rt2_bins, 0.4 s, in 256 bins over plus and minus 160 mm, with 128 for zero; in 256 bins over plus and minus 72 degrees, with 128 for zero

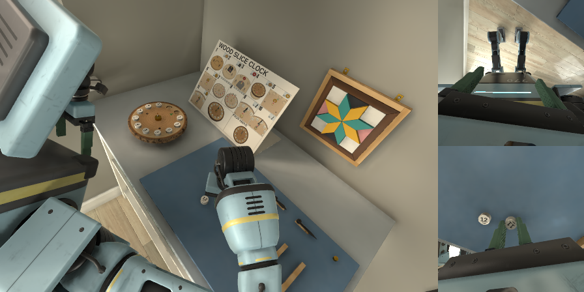R 376 -435 41, 1 1 -100, 28 -96 -1, 23. L 284 -26 176, -38 1 -93, -22 -97 8, 110. Base. Camera 62 -487 624, 66 20 -73, 41 -91 12

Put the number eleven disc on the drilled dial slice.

0 157 164 164 128 128 93 255 128 128 128 128 128 128 0 128 128 128
